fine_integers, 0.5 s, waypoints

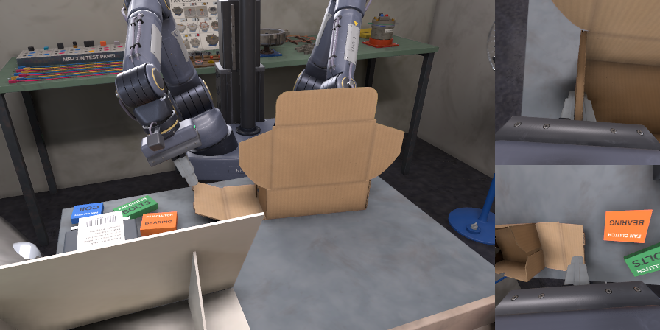R 494 -244 77, 2 36 -93, -4 -93 -36, 0. L 495 127 22, 57 -4 -82, -7 -100 0, 8. Base. Camera 1225 -287 495, -86 19 -47, 22 97 -1
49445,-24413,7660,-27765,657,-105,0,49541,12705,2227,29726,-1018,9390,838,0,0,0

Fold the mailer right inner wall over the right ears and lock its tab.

49360,-26901,2083,-25859,657,-216,0,49780,12814,1598,29597,-883,9645,615,0,-1,-1
